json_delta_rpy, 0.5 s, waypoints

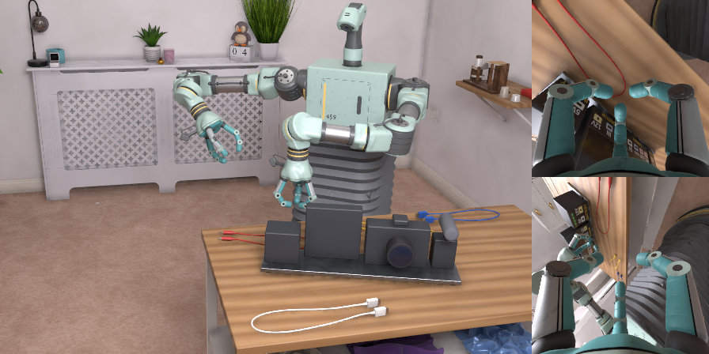R 411 -294 190, 26 70 -67, -93 -1 -37, 54, tips 0 -36 146, 30 17 146, -30 17 146. L 527 -32 100, 0 0 -100, -99 -15 0, 26, tips 0 22 133, 17 -10 132, -17 -10 132. Base. Camera 2159 458 854, -88 -31 -36, -34 94 2

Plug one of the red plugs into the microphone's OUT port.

{"right": {"position": {"x": 0.2, "y": -0.4, "z": -0.2}, "grip": 0.39, "thumb": {"thumb_x": 0.0, "thumb_y": -0.3, "thumb_z": 0.1}, "index": {"index_x": 0.6, "index_y": 0.3, "index_z": 0.1}, "middle": {"middle_x": -0.6, "middle_y": 0.3, "middle_z": 0.1}}, "left": {"position": {"x": 4.2, "y": 5.4, "z": -102.1}, "rotation": {"roll": 0.0, "pitch": 0.0, "yaw": -0.6}, "grip": 0.16, "thumb": {"thumb_x": 0.0, "thumb_y": -2.8, "thumb_z": 0.0}, "index": {"index_x": -0.4, "index_y": -0.6, "index_z": 0.6}, "middle": {"middle_x": 0.4, "middle_y": -0.4, "middle_z": 0.6}}, "base": {"forward": 0.2, "left": -0.1, "turn_left": 0.0}}
